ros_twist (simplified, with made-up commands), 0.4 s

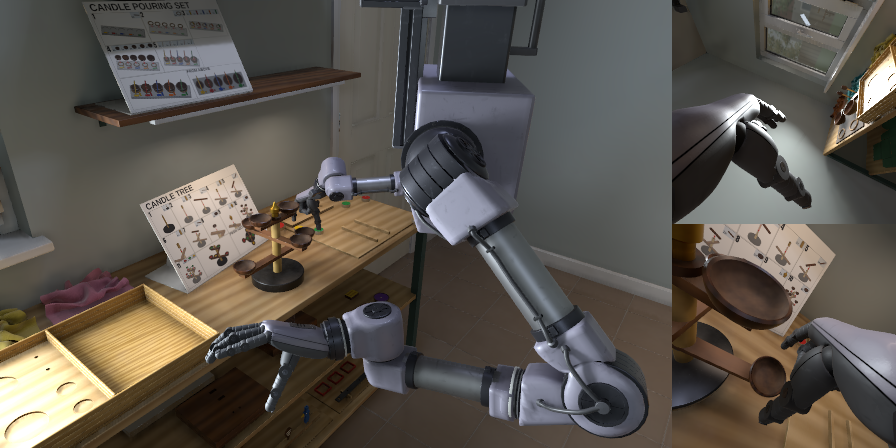R 407 -512 150, 0 0 -100, 84 -55 0, 62, tips 15 -6 124, 25 99 126, 5 44 75, -11 40 66, -27 38 59. L 314 365 309, 59 53 -61, -77 13 -62, 96, tips 15 12 123, 26 -105 124, 5 -106 125, -16 -106 122, -40 -102 103. Base. Camera 91 900 851, 14 -89 -44, -99 -16 1

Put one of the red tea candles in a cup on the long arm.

right_twist: {linear: {x: 0.000, y: 0.000, z: -0.031}, angular: {x: 0.00, y: 0.00, z: 0.00}}
right_gripper: {position: 0.062}
right_thumb: {thumb_x: 0.000, thumb_y: 0.000, thumb_z: 0.000}
right_index: {index_x: 0.000, index_y: 0.000, index_z: 0.000}
right_middle: {middle_x: 0.000, middle_y: 0.000, middle_z: 0.000}
right_ring: {ring_x: 0.000, ring_y: 0.000, ring_z: 0.000}
right_little: {little_x: 0.000, little_y: 0.000, little_z: 0.000}
left_twist: {linear: {x: 0.000, y: 0.000, z: 0.000}, angular: {x: 0.00, y: 0.00, z: 0.00}}
left_gripper: {position: 0.096}
left_thumb: {thumb_x: 0.000, thumb_y: 0.000, thumb_z: 0.000}
left_index: {index_x: 0.000, index_y: 0.000, index_z: 0.000}
left_middle: {middle_x: 0.000, middle_y: 0.000, middle_z: 0.000}
left_ring: {ring_x: 0.000, ring_y: 0.000, ring_z: 0.000}
left_little: {little_x: 0.000, little_y: 0.000, little_z: 0.000}
cmd_vel: {linear: {x: 0.000, y: 0.000}, angular: {z: 0.000}}
